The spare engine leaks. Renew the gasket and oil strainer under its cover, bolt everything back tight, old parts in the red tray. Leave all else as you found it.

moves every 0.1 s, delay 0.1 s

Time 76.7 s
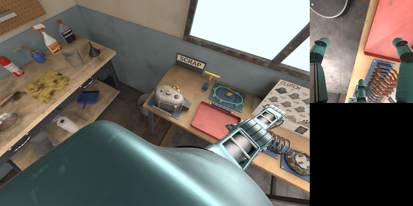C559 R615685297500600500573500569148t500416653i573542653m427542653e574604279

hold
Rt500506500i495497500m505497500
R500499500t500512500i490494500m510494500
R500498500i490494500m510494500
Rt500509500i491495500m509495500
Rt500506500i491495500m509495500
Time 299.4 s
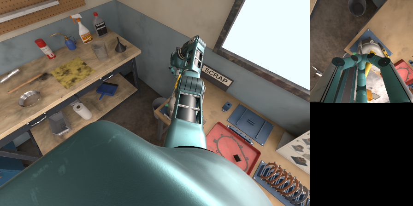C559 R536652391500600500584500446000t500492652i507504652m493504653e532594318

R511501466m504498497
R496500462
R480501464
R466501473
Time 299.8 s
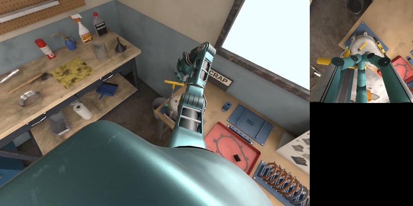C559 R541652379500600501584501446000t500492652i507504652m493504653e533611309

R459500489
R458500509
R466501525
R480501538
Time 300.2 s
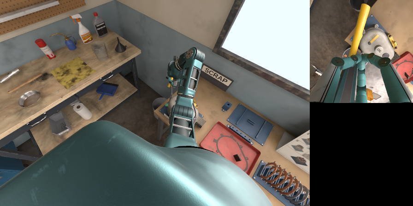C559 R527652374500600501584500446000t500492652i507504652m493504653e525620305

R497500541
R513499535
R524500527
R533500515
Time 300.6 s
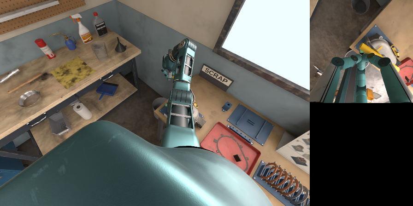C559 R524652388500600500584500446000t500492652i507504652m493504653e525605315

R541499502
R538500488
R529500476
R517501468
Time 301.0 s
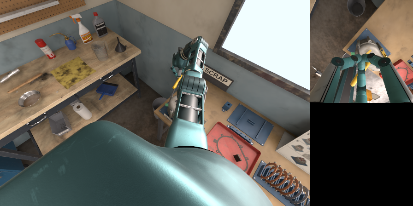C559 R538652391500600500584500446000t500492652i507504652m493504653e533595318

R502501461
R485501460
R470501469
R460500484
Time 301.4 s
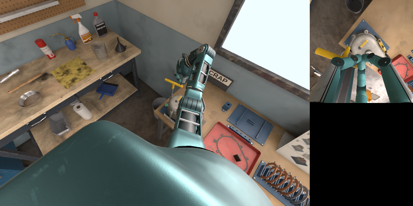C559 R540652376500600501584501446000t500492652i507504652m493504653e532615307

R457501503
R462501520
R475500535
R491500541
